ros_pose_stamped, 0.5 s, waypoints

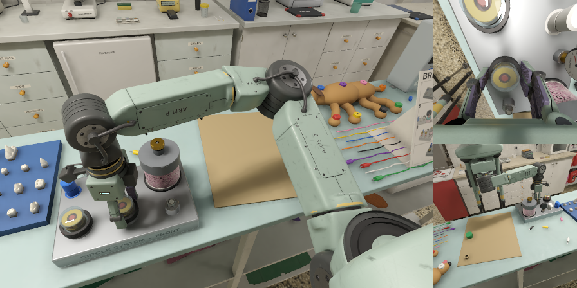R 515 349 76, 0 0 -100, 98 -20 0, 59. Base. Camera 192 255 558, 68 -24 -69, -28 -96 5
pose: {position: {x: 0.5151, y: 0.3492, z: 0.0758}, orientation: {x: 0.774, y: 0.633, z: 0.002, w: 0.000}}
gripper: {position: 0.0593}
base: {forward: 0.0000, left: 0.0000, turn_left: 0.000}

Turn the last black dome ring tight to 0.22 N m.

pose: {position: {x: 0.5171, y: 0.3502, z: 0.0746}, orientation: {x: 0.988, y: 0.156, z: -0.001, w: 0.000}}
gripper: {position: 0.0538}
base: {forward: 0.0000, left: -0.0001, turn_left: 0.000}
